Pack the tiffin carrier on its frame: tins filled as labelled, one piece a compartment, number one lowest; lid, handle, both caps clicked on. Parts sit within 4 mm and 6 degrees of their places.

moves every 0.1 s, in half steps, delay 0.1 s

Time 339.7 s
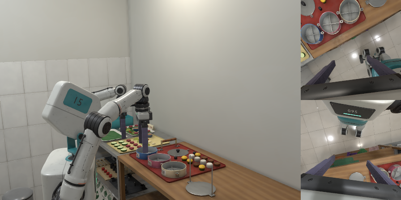C509 R489608579500600501485499599128e449564519 L457619667500600500515500401128e385575669

hold
R500496500 L500498500
R500488500e500488500 L500490500e500488500
R500478500e500476500 L500478500e500476500
R500468500e500464498 L500466500e500466500
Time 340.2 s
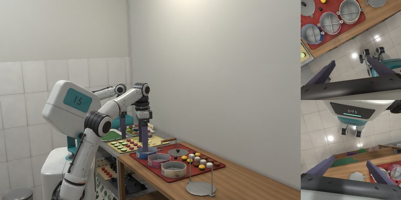C509 R489606579500600501485499599128e449563519 L457617668500600500515500401128e386574669

R500460500e500460500 L500458500e500460500
R500450500e500458502 L500450500e502456498
R500448500e502460504 L500450500e502456498
R500456500e502460502 L500456500e500458498
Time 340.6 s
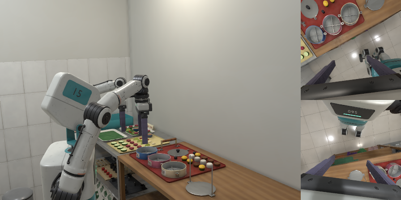C509 R489595579500600501485499599128e449552520 L457606668500600500515500401128e386563668

R500460500e500460500 L500460500e500460500
R500460500e500460500 L500458500e500460500
R500462500e500460500 L500460500e500460500
R500462500e500460500 L500462500e500460500
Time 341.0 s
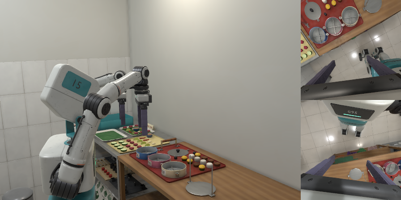C509 R489586579500600501485499599128e449544520 L457596668500600500515500401128e386554668

R500458500e500460500 L500460500e500460500
R500460500e500460500 L500460500e500460500
R500462500e500460500 L500460500e500460500
R500460500e500460500 L500460500e500460500
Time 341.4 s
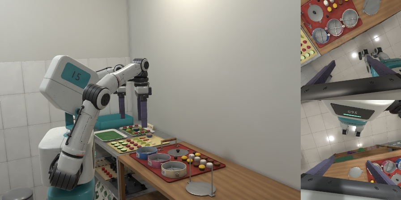C509 R489577579500600501485499599128e449535520 L457588668500600500515500401128e386545668

R500460500e500460500 L500460500e500460500
R500462500e500460500 L500462500e500460500
R500462500e500460500 L500462500e500460500
R500462500e500460500 L500462500e500460502
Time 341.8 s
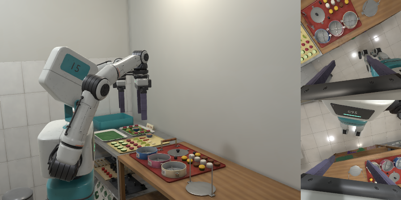C509 R489570579500600501485499599128e449528520 L457580668500600500515500401128e386538668

R500460500e500460500 L500462500e500460500
R500460500e500460500 L500462500e500460500
R500466500e498458496 L500466500e498462502
R500478500e499462494 L500476500e497468506
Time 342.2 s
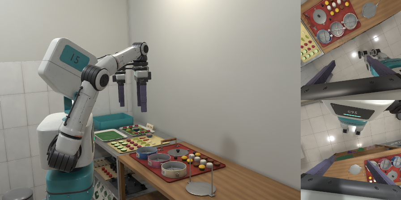C509 R489560579500600501485499599128e449517520 L457571668500600500515500401128e386527668

R500488500e498478496 L500490500e498484504
L500498500
hold
hold
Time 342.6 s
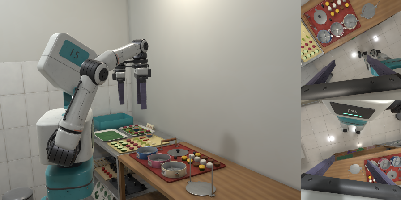C509 R489559579500600501485499599128e449514519 L457569668500600500515500401128e385525669

R500500500
hold
B500500502
B500500508
B500500516
B500500524
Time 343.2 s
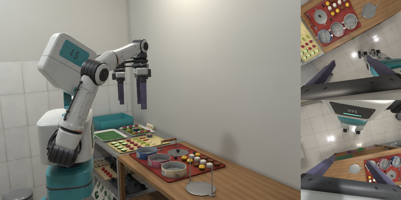C509 R489559580500600501484499599128e449514520 L456569668500600500516500401128e384525669

B500500532
L498500502 B500500539
B500500546
R500500502 B500500552
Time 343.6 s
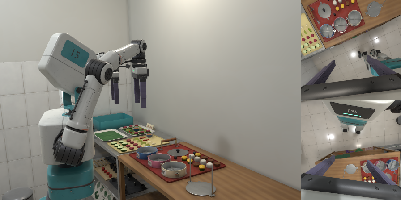C509 R487559588500600501474499597128e453514525 L445569673500600500525500403128e374525667

B500500558
B500500563
R498498500 B500500568
L498498500 B500500573
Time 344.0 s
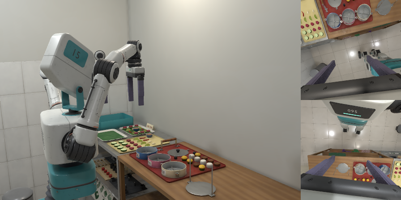C509 R480559603500600500458499591128e458514535 L424569680500600500542500409128e355526661

B500500576
B500500578
R500500500 B500500580
B500500582
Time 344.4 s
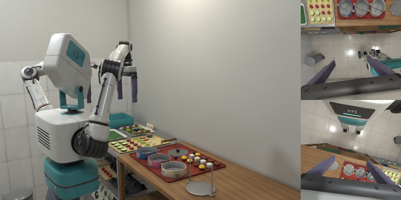C509 R465559623500600500436500577128e462514553 L392569682500600500564500423128e327526644

B500500582
B500500582
R500500500 B500500580
B500500578
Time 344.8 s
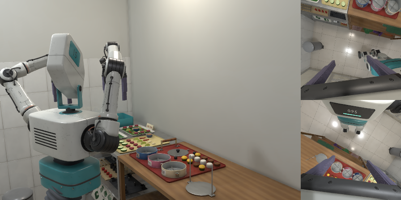C509 R447559638500600500419500558128e461514570 L361569677500600500581500442128e308526624

B500500576
B500500573
B500500568
B500500563
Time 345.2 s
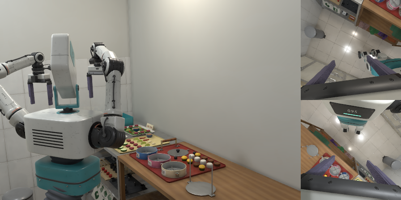C509 R430559646500600500409500540128e458514580 L338569667500600500591500459128e298526607

B500500558
B500500552
B500500545
L502500500 B500500538
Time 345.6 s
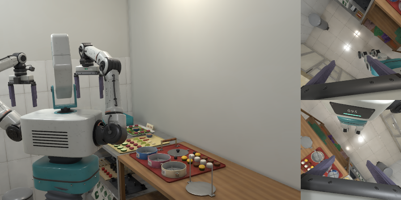C509 R412559651500600500402500522128e452514593 L318569653500600500598500478128e290526585

R502500500 B500500531
B500500524
B500500516
R502500500 L502500502 B500500508
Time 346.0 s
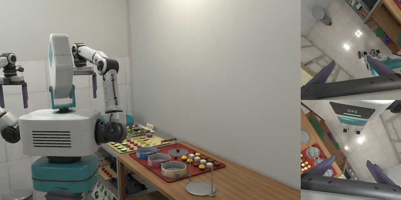C509 R404559652500600500401500513128e450514596 L310569646500600500599500486128e289526578

B504500502
B515500499
B530500499
B543500500
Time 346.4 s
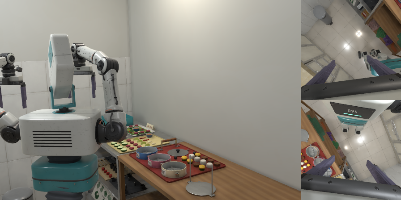C509 R404559653500600501401499512128e450514599 L310569647500600501599500488128e289525579

B553500500
B558500500
B558500500
B554500500
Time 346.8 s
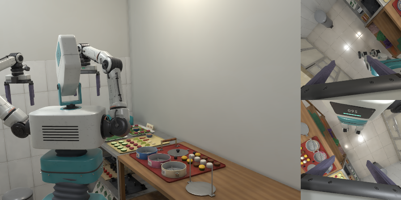C509 R407559676499600500401499512128e453514621 L313569669500600500599500488128e292525601

B546500500
B534500500
B520500500
B507500500
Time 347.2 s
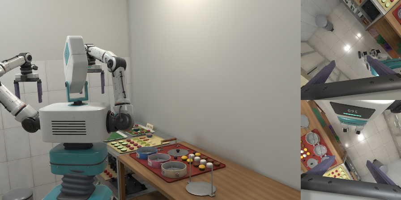C509 R409559697499600500401499512128e456514642 L315569690500600500599500488128e294525621

hold
B500500500
B503500500
B505500500
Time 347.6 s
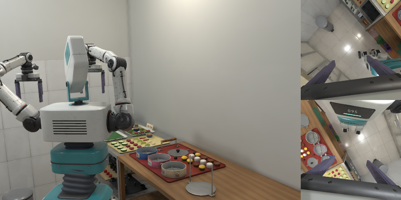C509 R409559698499600500401499512128e456514643 L315569691500600500599500488128e295525623

B505500500
B506500500
B507500500
B508500500
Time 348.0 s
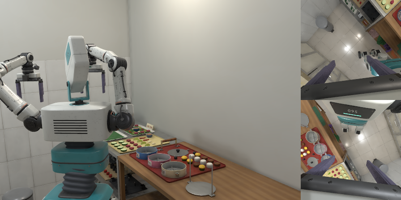C509 R410559700499600500401499512128e456514645 L316569694500600500599500488128e295525625

B508500500
B508500500
B509500500
B510500500
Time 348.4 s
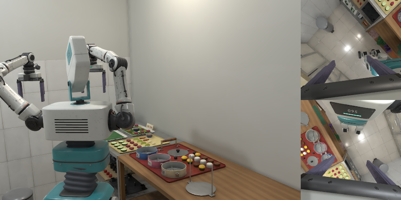C509 R410559704499600500401499512128e456514649 L316569697500600500599500488128e295525629

B510500500
B510500500
B510500500
B511500500
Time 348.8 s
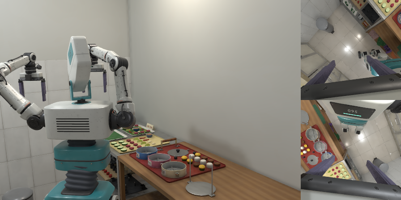C509 R411559708499600500401499512128e457514653 L317569702500600500599500488128e296525633

B511500500
B511500500
B510500500
B509500500
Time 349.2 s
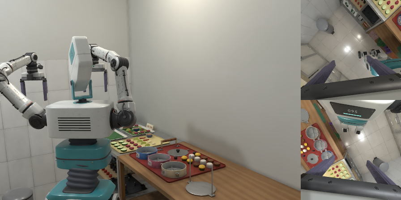C509 R411559714499600500401499512128e458514659 L317569707500600500599500488128e297525639

B509500500
B509500500
B509500500
B508500500
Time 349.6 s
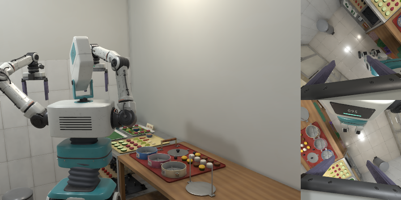C509 R412559717499600500401499512128e458514662 L318569710500600500599500488128e297525642

B507500500
B506500500
B505500500
B504500500
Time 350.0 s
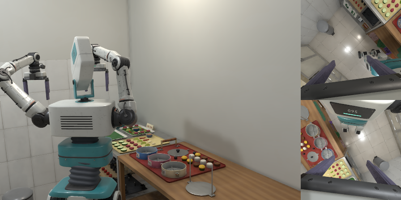C509 R412559721499600500401499512128e459514666 L318569714500600500599500488128e298525646

B503500500
hold
B501500500
hold
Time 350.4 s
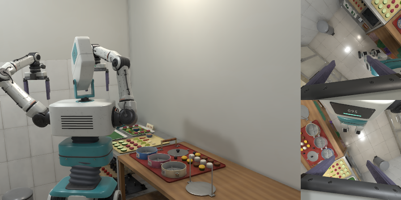C509 R412559722499600500401499512128e459514667 L318569715500600500599500488128e298525646

hold
B501500500
hold
B502500500
hold
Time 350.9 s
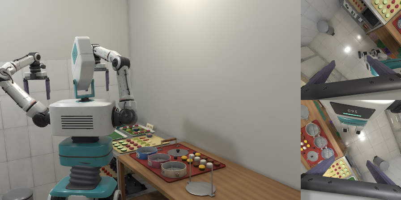C509 R412559722499600500401499512128e459514667 L318569715500600500599500488128e298525647

B502500500
B503500500
hold
B503500500
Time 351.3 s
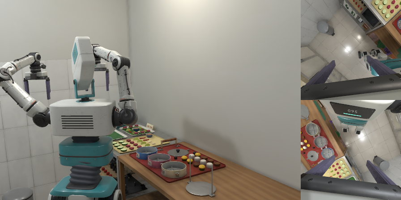C509 R413559723499600500401499512128e459514668 L319569717500600500599500488128e298525648

B504500500
B504500500
B504500500
B504500500
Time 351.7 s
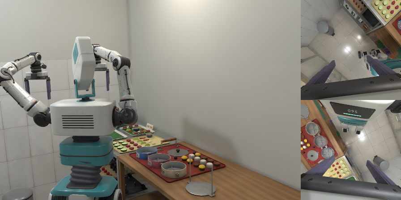C509 R413559725499600500401499512128e459514669 L319569718500600500599500488128e298525649

B504500500
B504500500
B505500500
B505500500
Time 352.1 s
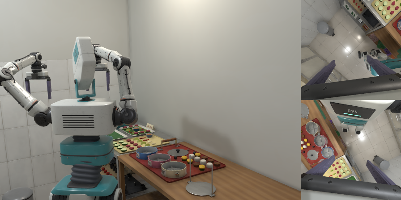C509 R413559726499600500401499512128e459514671 L319569720500600500599500488128e298525651

B505500500
B505500500
B505500500
B505500500
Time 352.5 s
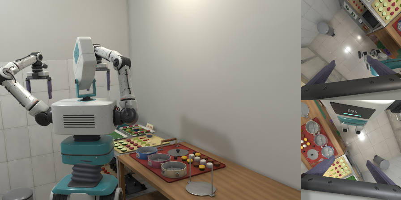C509 R413559729499600500401499512128e460514673 L319569722500600500599500488128e298525653

B506500500
B506500500
B505500500
B505500500
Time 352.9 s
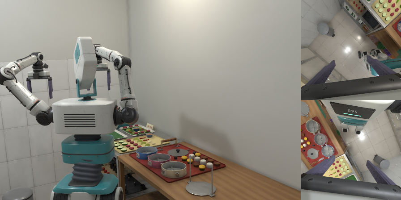C509 R414559731499600500401499512128e460514676 L320569725500600500599500488128e299525656

B505500500
B505500500
B505500500
B505500500
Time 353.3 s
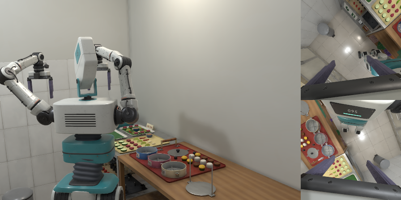C509 R414559733499600500401499512128e460514678 L320569727500600500599500488128e299525658

B505500500
B505500500
B505500500
B504500500
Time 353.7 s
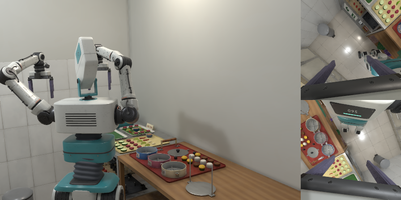C509 R414559736499600500401499512128e460514680 L320569729500600500599500488128e299525660

B504500500
B504500500
B503500500
B503500500
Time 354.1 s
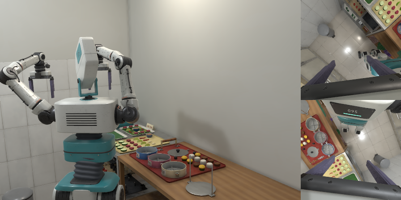C509 R414559738499600500401499512128e461514682 L320569731500600500599500488128e300525662

B503500500
B503500500
hold
B502500500
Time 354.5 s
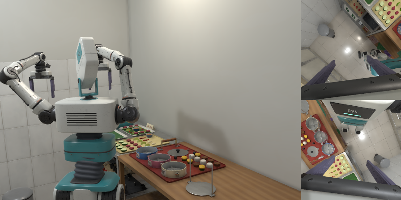C509 R415559739499600500401499512128e461514683 L321569732500600500599500488128e300525663

hold
hold
B501500500
hold
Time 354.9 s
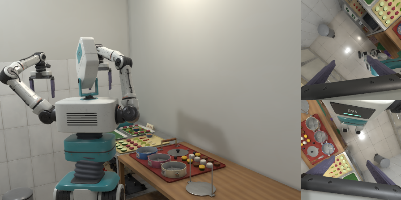C509 R415559739499600500401499512128e461514684 L321569732500600500599500488128e300525664

hold
B502500500
B504500500
B507500500
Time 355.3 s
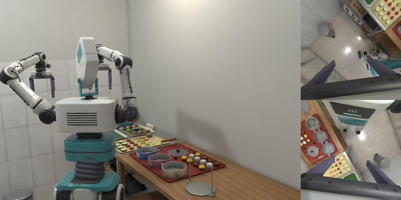C509 R415559740499600500401499512128e461514685 L321569733500600500599500488128e300525665

B508500500
B509500500
B509500500
B509500500
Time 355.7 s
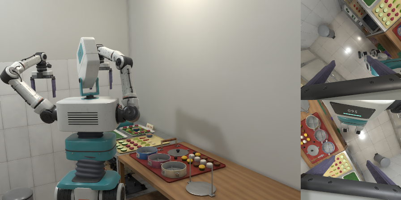C509 R415559744499600500401499512128e462514689 L321569737500600500599500488128e300525669

B508500500
B506500500
hold
B501500498
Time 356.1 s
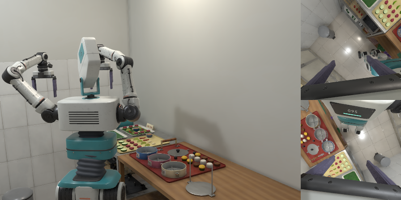C509 R416559747499600500401499512128e462514691 L322569740500600500599500488128e301525671

B500500488
B500500473
B500500457
R504500500 L504500502 B500500444
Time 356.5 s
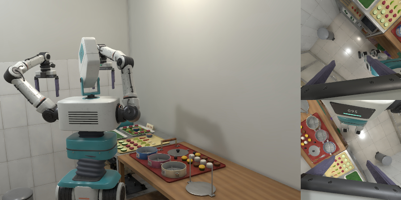C509 R421559746500600500402500518128e463514689 L326569744500600500598500482128e302525676

B500500436
B500500433
B500500434
B500500440
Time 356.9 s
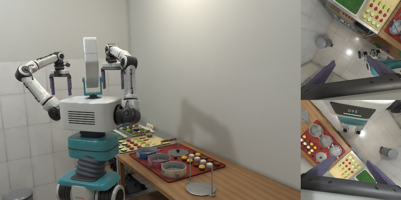C509 R441559741499600500408499539128e471514676 L349569761500600500592500461128e310525701

B500500451
B500500465
B500500481
L496500500
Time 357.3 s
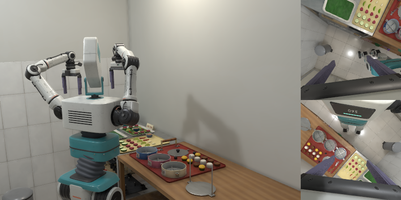C509 R451559737499600500413499549128e473514669 L362569767500600500587500451128e316525712

R496500500
hold
R500500500
hold
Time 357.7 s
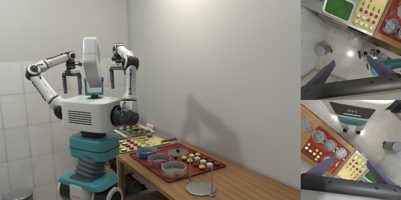C509 R450559737500600500413499549128e472514669 L361569767500600500587500451128e316525712

hold
hold
R506520501500502500460e518500498
R516544502500504500460e536502498
R526570505500512500460e556508502
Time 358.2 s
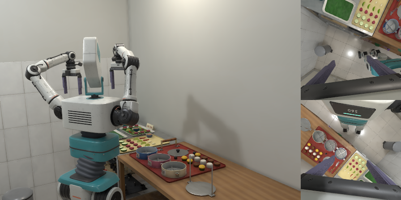C509 R451561737500600500413500550128e474514669 L361569767500600500587500451128e316525712

R529588507500520500500e570516508
R531596508500526500460e573524513
R534598506500528500460
R534600506500528500460
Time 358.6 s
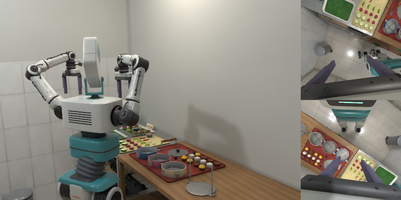C509 R458581739500600500423500563063e490519671 L361569767500600500587500451128e316525712

R534600506500528500468
R535600508500530500500e535524514
R535598508500530500500
R534598506500528500500
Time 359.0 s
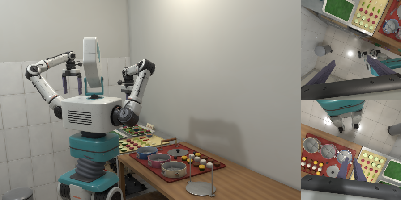C509 R465601740500600500436500577021e496522673 L361569767500600500587500451128e316525712

R534598506500528500500e527528523
R534600506500528500500e541544529
R535600508502528500500e545554529
R533600508502528498500e547562530
